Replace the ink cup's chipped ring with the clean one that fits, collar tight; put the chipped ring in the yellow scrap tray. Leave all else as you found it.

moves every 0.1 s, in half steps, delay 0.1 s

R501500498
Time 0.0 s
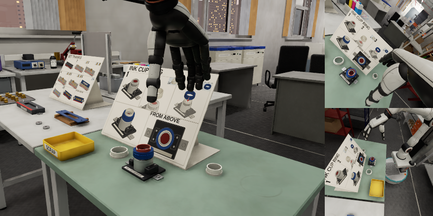C515 R507531404500600499550501586136t521485675i530648677m506649678r482650673l460647646e454486279

hold
Ri501500500m501500500r500485502l500497502
Ri503500500m502500500r501441491l502469509
R500498500m503500500r502417458l509424494
Ri502501500r503433425l510416454
Rr502471437l506449436
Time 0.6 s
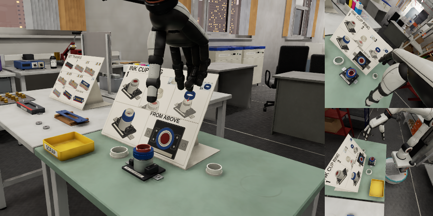C515 R507531404500600499550501586136t521485675i533649677m509649678r484561627l468567635e454486279

Rl501487453
Rr501500493l500501482
Ri501499500r500501497l501501493
R503502503500506500500t500506502i501494501m500494500l501501495
R504506510500516500500t500511501i500490500m500488500
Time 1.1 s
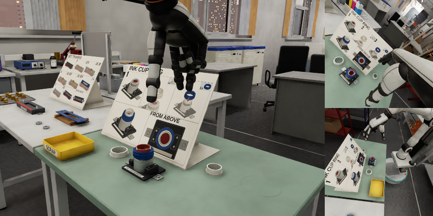C515 R507531404500600500552501585136t521485676i534641679m509648678r486557594l470555586e454486280

R506510517500526500500t500511501i500494499m500488500
R508512523500534500500t500511500i500496498m500488500
R510514523500536500500t500511500i500493499m500488500
R508516523500538500500t500512500i500489500m500488500
R506516522501538498500t500511500i500489500m500488500
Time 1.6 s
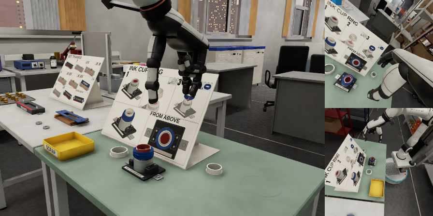C515 R509535411499600500578501562097t522507677i533626678m509624678r486557594l470555585e458485286

R503514519501536498500t500510500i500490500m500495500
R500514515500536500500t500503500i500496500m500495500
R498514514498538499500t500503500i500497500
R496514511498538499500t500503500i500498500m500497500r500500499
R494516510498538499500t500516499i500491500m500492499r500500496l501501497
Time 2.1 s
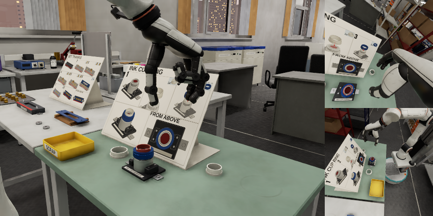C515 R509539414500600500594500534082t522515677i533619678m509618678r486557594l470555584e461485297

R490516509500536500500t500503500i500498500m500498500r500499500l501500500
R486516507499536502500t500496500i500502500m500502500r500500501l500500501
R485516505497538501500r500500502l500500502
R483516506497538501500
R476516506497538501500m500501500
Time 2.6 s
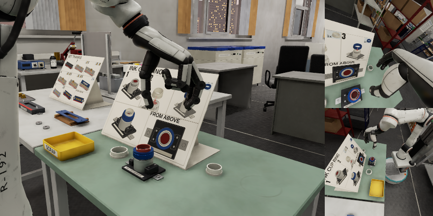C515 R505543417500600501600500498081t521516677i533618678m509617678r486557594l469555585e462486309

R474516505497538501500
R473516504497536501500
R469516503499536502500
R464516503499536502500
R464516505497538501500
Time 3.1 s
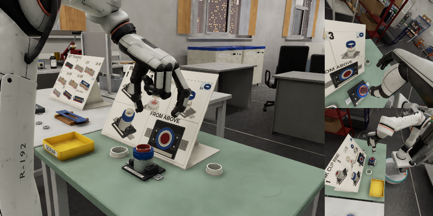C515 R497547418501600501593500463081t522515677i533618678m509618678r486557594l469555585e461489322

R465526505497536501500
R468540504499530502500
R478554502499520504500
R490558498
R497544497499502502500
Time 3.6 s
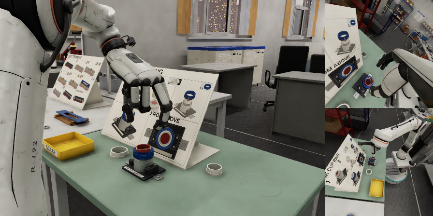C515 R490560420500600500582500442081t522515677i533618678m509618678r486557594l469555585e460493331

R499518497
hold
hold
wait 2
R501496496
R502496494
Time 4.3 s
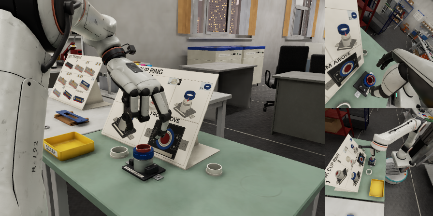C515 R490561420500600500582500442081t522515677i533618678m509618678r486557594l469555585e460493331

hold
hold
R501502498
R499522502
R498546506
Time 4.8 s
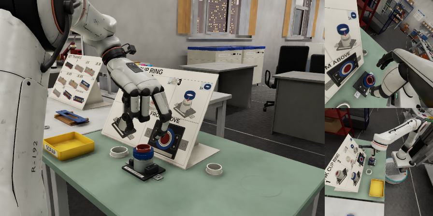C515 R490563420500600500582500442081t522515677i533618678m509618678r486557594l469555585e460493331

R498556506
R499552504
R499544502
R500534500
R501520496
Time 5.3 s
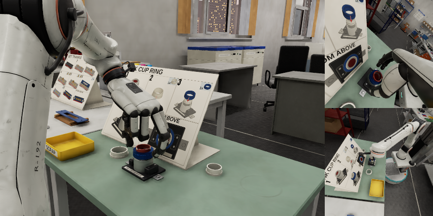C515 R489577421500600500582500442081t522515677i533618678m509618678r486557594l469555585e460495334

R501504496
hold
Rt500503500i500498500m500497500
Rt500509500i500492500m500492500
Rt500512500i500488500m500488500
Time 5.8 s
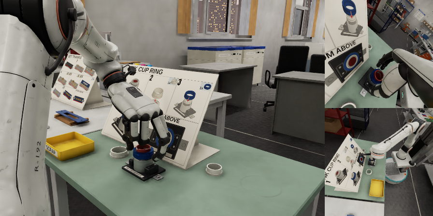C515 R489578421500600500582500442070t522521677i533612678m509612678r486557594l469555585e460494334

Rt500511500i500488500m500488500
Rt500510500i500488500m500488500
Rt500509500i500489500m500490500
Rt500499500i500499500m500499500
Rt501513497i499494498m500493497r500500498l501500498
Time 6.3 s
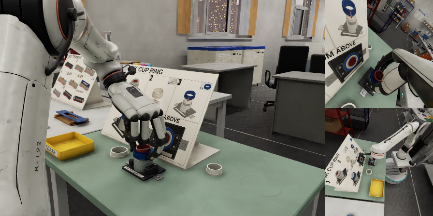C515 R489578421500600500582500442052t522529677i534601678m509602678r486557593l470555584e460494334

Rt502530492i498487496m500486494r500500496l501501496
Rt503541488i498480495m499480493r500500496
Rt503539488r500500496l501501496
Rt503540488i498479495m500479493r500500496l501501497
Rr500501496l501501497
Rr500501496l500501497
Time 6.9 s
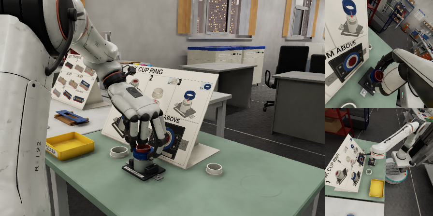C515 R489578421500600500582500442049t522531676i534600678m509602678r486558586l470557578e460494334

hold
R501498498500496500500r500501496l500501497
R501498498500482500500
R501496498500462500500t503540488m499479493r500501497l500501497
R503496499500434500500r499502498
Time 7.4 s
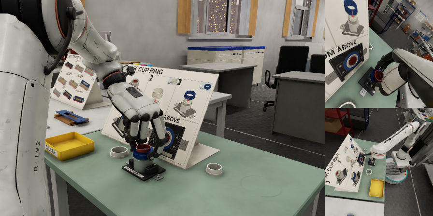C515 R489578421500600499589500453049t524531677i534601678m509601678r486559581l469559574e459493330

R503496499501410498500
R501496498503400499500
R501496498503398499500
R501496498503400499500
R501496496503404499500
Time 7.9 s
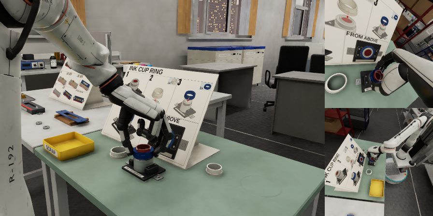C515 R489578421500600499595501532049t523530677i534600678m508601678r485560580l469559573e460485304

R501496496504420500500
R503496497504436501500
R503498497502446501500
R503498497502450501500t501541487r500501499
R503498497502454501500
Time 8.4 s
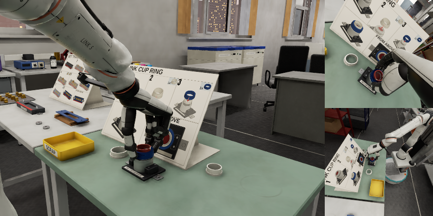C515 R489578421500600499554501584049t523530677i534600678m508601678r485560580l469559573e460484292

R503498497502458501500
R503498497502460501500
R505498498502460501500
R504498500501460503500
R504498500501458503500
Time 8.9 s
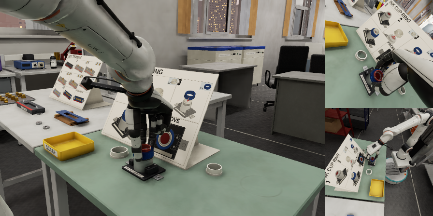C515 R489578421501600499516500599049t523530677i534600678m509601678r486561580l469559572e460484293

R504498500502456501500
R504498500500456500500
R504498500499456502500
R504498500501450503500t500540487
R504498500501444503500
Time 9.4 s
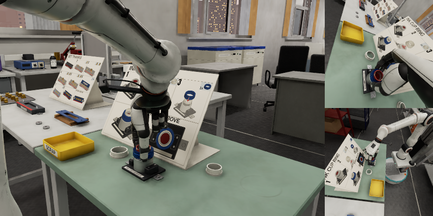C515 R489578421501600500469500595049t523530676i534600678m509601678r486561580l469559572e463485300

R504498500499438502500
R504498501497430501500
R504498501497420501500
R504498501497412501500
R506498502497406503500
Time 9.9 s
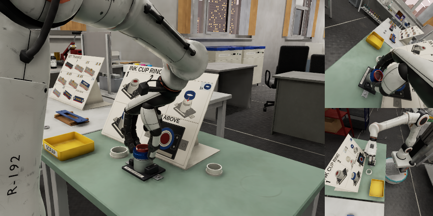C515 R489577421501600501415500552049t523530676i534600678m509601678r486561580l469559572e473489318

R504498501497404503500
R504498501496406500500
R503498503496422500500t499540488i497479494
R503498503496454500500
hold
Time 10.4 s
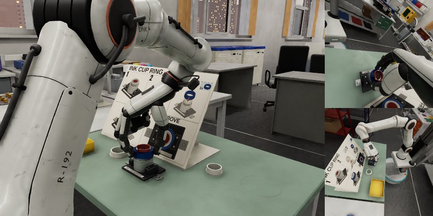C515 R489577421499600502401500484049t523531676i535601678m509601678r486561580l469559572e480499337

hold
R501498498500500500500
hold
hold
hold
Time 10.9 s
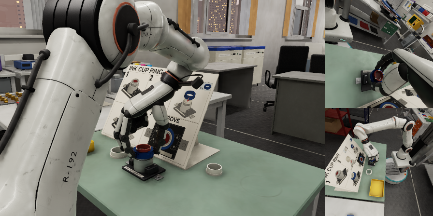C515 R489577420499600501402500481049t522531676i534600678m509601678r486561580l469559572e480499337

hold
R501498498
hold
hold
hold
R501498498
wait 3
R502498501498506499500t501531492i497484496m500484495l499500500
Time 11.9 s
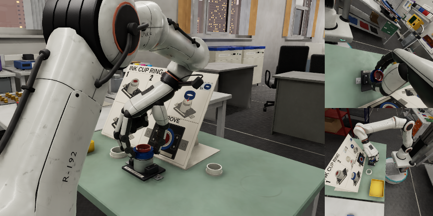C515 R489577420499600501402500481049t521531676i534600678m509602678r486561580l469559572e480499337

R500498504498510499500t500510498i499495499m500494499r501500500
Rt500499500i500501500m499500500
Rt499499500m500501500
R502498501t499498500i500501500m500501500r499500500l501500500
Rt499498500i500501500m500502500
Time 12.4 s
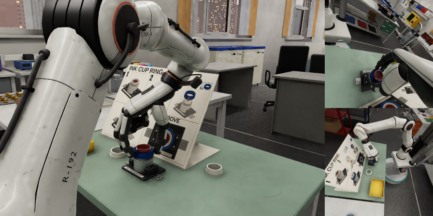C515 R489577421500600500401500485055t522528676i535604678m509604678r486561580l468559572e480499337

Rt499494500i499504500m500505500r499499502l501500502
Rt500494500i499508500m500508499r500498506l501498505
Rt500496500i499508500m500505500r500498505l502497507
Rt500499500i500503500m500501500r500498509l501499504
Ri500499500l500500502
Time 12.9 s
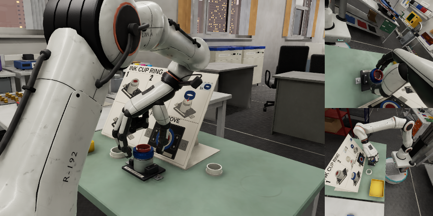C515 R489577421500600500401500485067t521522676i534612678m508611678r486558589l469557579e480499337

R499498497500508500500t500497500i500501500m500502500r500499506l500500502
R499498497500538500500t500495500i500504500m500505500l500500502
R500498496500570500500r500500502l501500502
R500496494502590501500l501500502
R500496496504596500500r500500501l501500502
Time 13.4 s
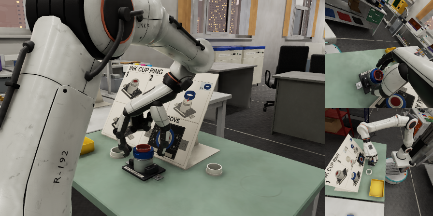C515 R489578421500600498408501539076t521518676i534615678m508615678r486557593l470557582e477493326

R500496496504594500500l500500502
R499496497504588500500l500499502
R501496498504582500500
R499494497505570498500l501499501
R499496497505560498500
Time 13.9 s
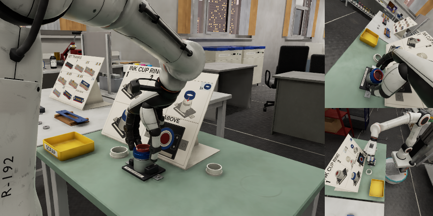C515 R489577421499600498460501592076t521517676i534615678m508615678r486557594l470556584e466485305

R499496497505556498500
R499498497503552497500
R499498497501546498500
R499498497501542498500
R499498497501540498500
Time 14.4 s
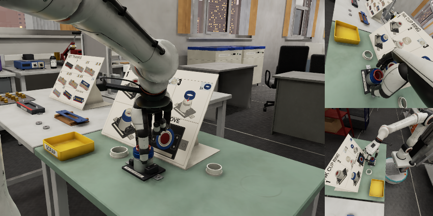C515 R489578420499600499501501600076t521517676i534615678m508615678r486557594l470555585e461484294

R498496499503540499500
R498498499501542498500
R498498499501542498500
R498498499501540498500
R500498500499540497500
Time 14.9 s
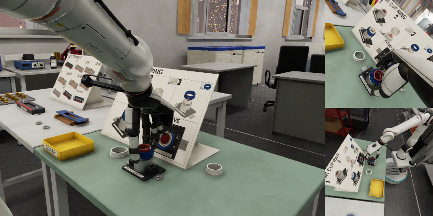C515 R489577420499600500543500590076t521517676i534615678m508615678r486557594l470555585e460485291

R500500500499542497500
R500500500499548497500
R501500498498556499500
R500498500501564498500
R500500500499572497500
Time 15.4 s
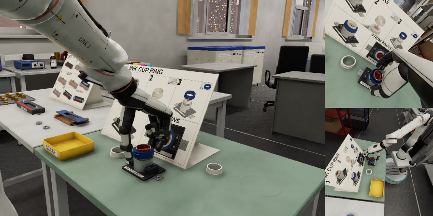C515 R489577421499600501582500557076t521517676i534615678m508615678r486557594l470555585e460485296

R500498500498584499500
R500500500498594499500t500505500i500495500m500495500
R500500500496598499500t501508500i499496500m500496499r500500499l500500499
R500502500496600500500t500503500i500497500m500497500r500500499l500500501
R500502500497602503500t500507499i500496499m500496499l500500499
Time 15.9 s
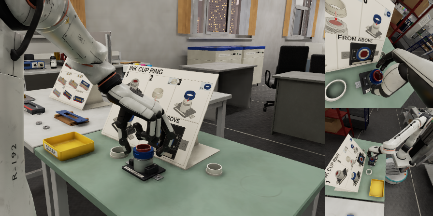C515 R489577421500600502596500471067t522523676i534611678m508611678r486557593l470555585e459489320

R500504500497590501500t500499500i500499500m501500500l501500500
R500504500496550500500t500503500i500495500m500495500r500500501
Rt500503501r500500501l500500501
R500498496497502501500i500495500m500496500
Rt500504500i500495500m500495500
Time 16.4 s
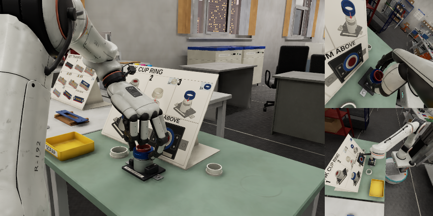C515 R489577421500600500581500442056t522528677i534605678m509606678r486557594l470555585e460494334

Ri500499500m500499500
Rt501517497i499493499m500493498r500501497l501500498
Rt502531492i498486497m500487496r500500496l501500496
R501498498500488500500t503539488i498481495m500483494r500500496
R503498497500448500500t503536490i498483496m499484495r500500496l501501496
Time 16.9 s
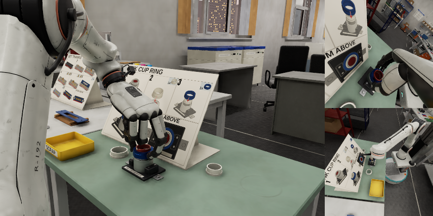C515 R489578421500600499586499449049t522532676i534602678m509603677r486557590l470556581e459494333

R503496497502412501500t502534490i498481496m499483495r500500496l501501496
R501496496502400501500t503533492i498483497m500485496r500501496
R501496496503398499500t502528493i499486497m500488497r500501496l500501497
R501496496503400499500t502524495i499489498m500490498r500501496l500501497
R501498496503404499500t501517497i499492499m500493499r499501496l500501497
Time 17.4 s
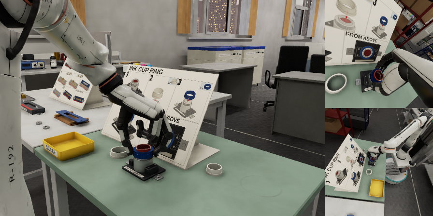C515 R489577421500600499595501531050t522531677i534602678m508602677r486558584l470557576e460485307

R501498496503416499500t501513498i499495499m501495499r499501496l500501497
R501498496504428501500t500511498i499496499m501497499r499501497
R501498498504434501500t500509498r500502498l500501498
R501498498502444501500t500510498m500496499
R501498498502454501500t501516497i499492499m500493498r500502499
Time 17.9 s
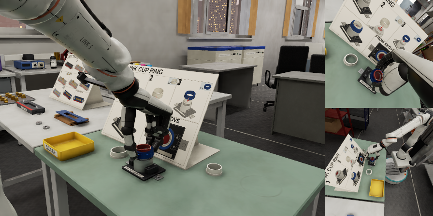C515 R489577421500600498551501586051t522530676i533603678m509603678r486560580l469559572e460485292

R503498499504458501500t501524495i499488498m500489497
R503498497504460501500t502526494i499487497m500488496
R503498499502460501500t502525495i499488498m500489497
R503498499500458500500t501523495i499489498m500490497
R503498499499458502500t501522495
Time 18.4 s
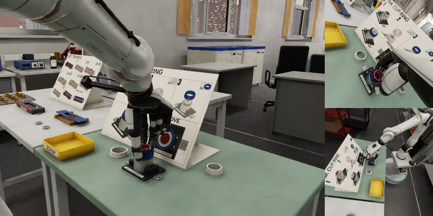C515 R489577420501600499514501599050t522531676i534602678m509602677r486561579l469559572e460484292

R501498498501460503500t501520496i498490498m500491498
R501498498501458503500t501518496i498491498m499492498
R503498499501458503500
R503498499499452502500t501517497m500492498
R501498498500446500500
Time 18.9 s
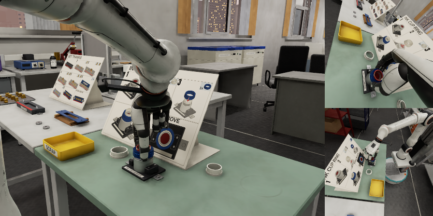C515 R489577421501600500472500596050t523531676i533602678m509602678r486561579l469559572e462485298

R500498500499442502500
R503498499499436502500
R503498499499426502500
R501500498497420501500
R501500498497412503500
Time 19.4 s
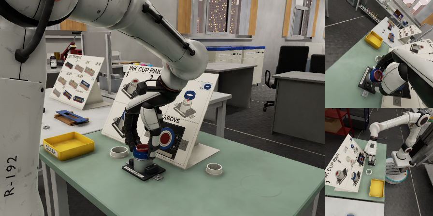C515 R489577421501600501423500563050t523531677i533602678m509602678r486561579l469559572e471487314

R501500498495406502500
R501500498496406500500t499517497i499492499m500493498
R501500498496410500500
R500500500495426502500t500516497
R500500500494460500500t500515497
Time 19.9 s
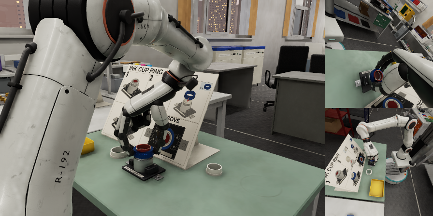C515 R489577421499600502402500483051t522530677i533602678m509602678r486561579l469559572e479498336

Rt500514497m500494498
Ri500493498
hold
Rt500509498i500496499m500496499
Rt500501500i499499500m500499500
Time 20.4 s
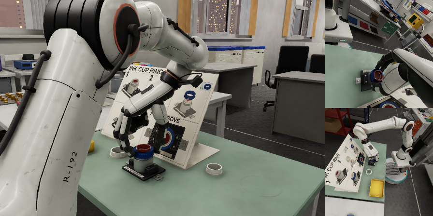C515 R489577421500600500402500482054t522528677i533604678m509604677r486561579l469559572e480499338

Rt500499500i499501500m500501500
Rt500499500i499502500m500502500
Rt500498500i500502500m500502500
Rt500498500i500502500m500502500
Rt500495500i500505500m500505500r500499502l501498503
Rr500499505l500498505
Rr500496507l501496506
Rr500498508l501498507
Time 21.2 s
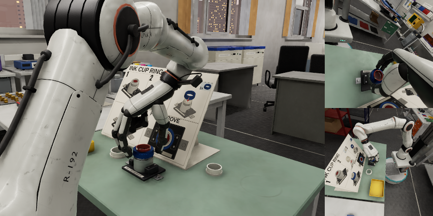C515 R489577421500600500402500482065t522523677i533610678m509610678r486557586l469555578e480499338

R501498498500512500500t500496500i500504500m500504500r500500506l501500505
R501498498500546500500t500494500i500506500m500506500r500500506l500501504
R501498496502576501500r500500503l500500503
R501496496504592501500r500500503
R500494496504598500500r500500501
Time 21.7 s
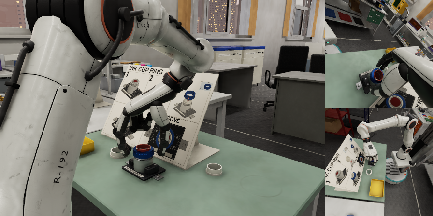C515 R489577421500600498408501539077t521518677i533615678m509615678r486558593l469555584e477493326

R500494496504596500500l501500501
R501496496504590500500
R501496498507582499500
R499496497505572498500
R499496497505564498500
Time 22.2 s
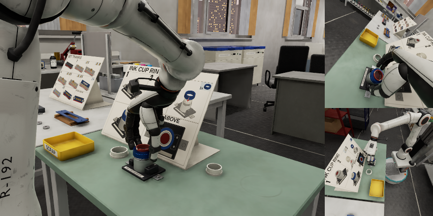C515 R489577420499600498461501592077t522517677i533615678m509615678r486557593l470555585e465485304

R501498498503560497500
R499496497503552497500
R501496498503546497500
R501498498503542499500
R498498499501542498500
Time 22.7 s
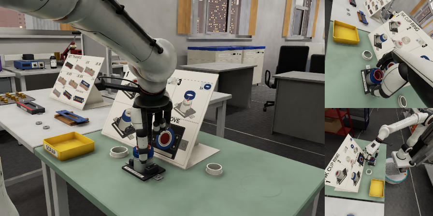C515 R489577420499600499503501600077t522517677i533615678m509615678r486557593l470555585e460484294

R498498499501542498500
R500498500501540498500
R500496500501540498500
R500498500501540498500
R498498499501540498500
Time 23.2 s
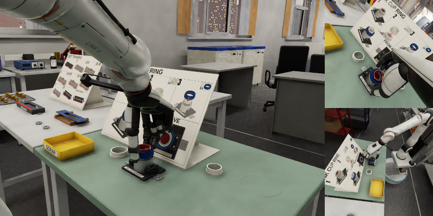C515 R489577420499600500545500589077t522517677i533615678m509615678r486557593l470555585e460485291

R500500500499544497500
R501500498499552497500
R500500500499558497500
R502496501501562498500
R502498501498576499500
